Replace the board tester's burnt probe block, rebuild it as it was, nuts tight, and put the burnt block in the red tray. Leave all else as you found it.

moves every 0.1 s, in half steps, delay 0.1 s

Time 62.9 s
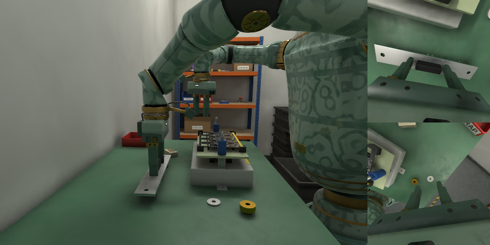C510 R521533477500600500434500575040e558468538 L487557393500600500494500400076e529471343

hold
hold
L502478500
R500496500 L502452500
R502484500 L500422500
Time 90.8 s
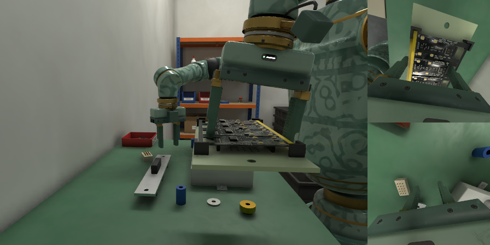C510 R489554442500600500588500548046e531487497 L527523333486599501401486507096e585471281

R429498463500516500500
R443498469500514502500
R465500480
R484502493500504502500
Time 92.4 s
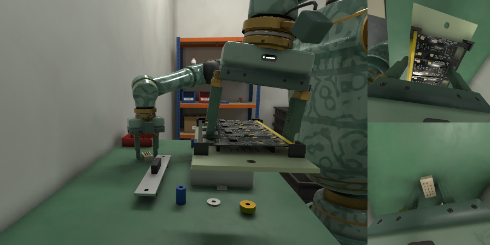C510 R474561434500600500593499537046e529492478 L527523333486599501401486507096e585471281

R500498500498500500460
R500498500500500500463
hold
hold
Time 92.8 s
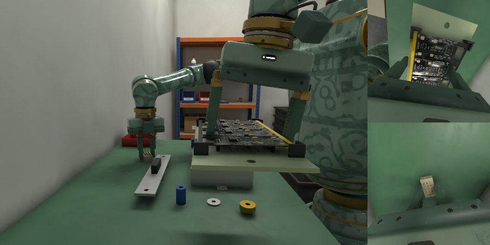C510 R474561434500600500593500537027e529492478 L527524332486599501401486507096e585471281

R502498502
hold
hold
hold
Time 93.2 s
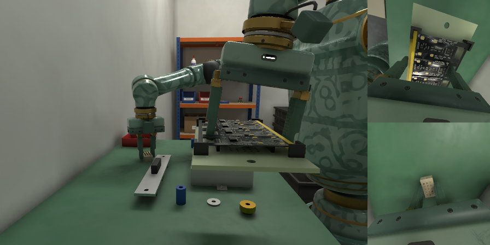C510 R474561434500600500593500537027e529492478 L527524332486599501401486507096e585471281

R500496500
R500488500
R502462500
R502438500
R508418500500496500500
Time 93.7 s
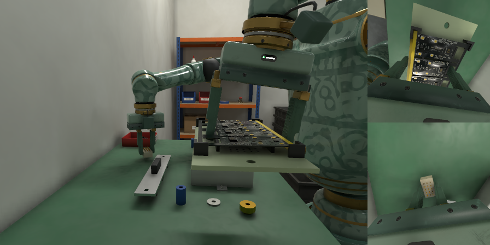C510 R474554434500600500593500537027e528487480 L527524333486599501401486507096e585471281

R516412499500492500500
R535432493500482500500
R557458488500468498500
R582480483500454498500
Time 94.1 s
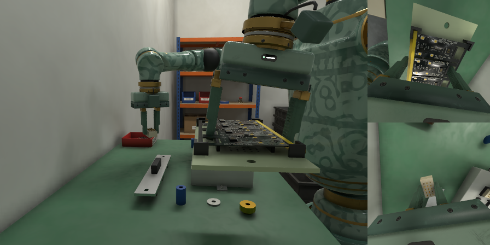C510 R481539433500600500587500550027e528478487 L527524332486599501401486507096e585471281

R602494479500442498500
R614500477500436498500
R615500475500434498500
R615500475500434498500
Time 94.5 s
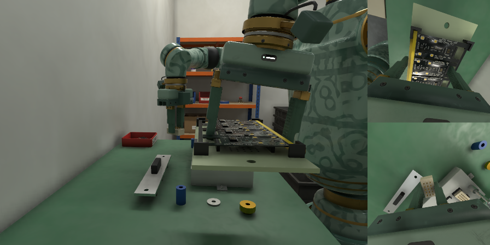C510 R504539428499600500555500583027e530476495 L527524333486599501401486507096e585471281

R613498475500436498500
R602498479500442498500
R584502483500452498500
R559508488500466498500
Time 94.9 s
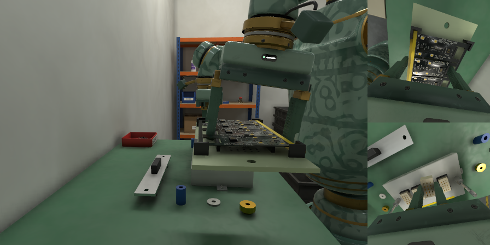C510 R525539423500600500516500599027e530475495 L527523332486599501401486507096e585471281

R533514493500480498500
R516514497
R506510499500498500500
hold
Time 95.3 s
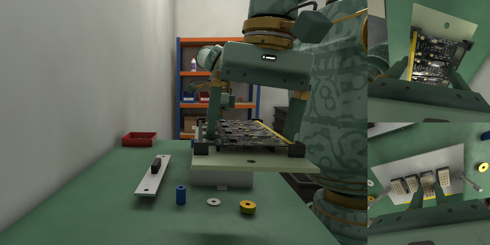C510 R530542422500600500507500600027e529476494 L527524333486599501401486507096e585471281

hold
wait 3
R500504500505500503500
R500512500510500508500
R500518500512500510500
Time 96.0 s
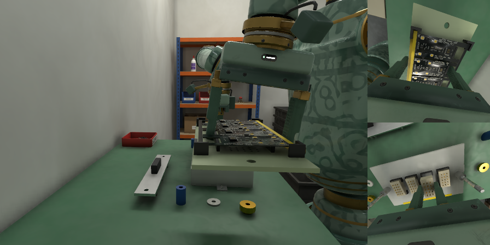C510 R530543422499600502507498600027e529476491 L527523333486599501401486507096e585471281

R502520500512500508500
R500516500
R502512500
R504508499
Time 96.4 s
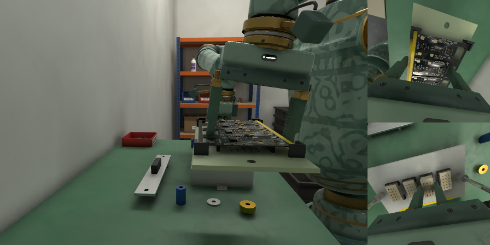C510 R530547422494599509507491599027e528476487 L527524332486599501401486507096e585471281

R505504497
R504504497491500494500
R500508500482500489500
R500512502484500493500
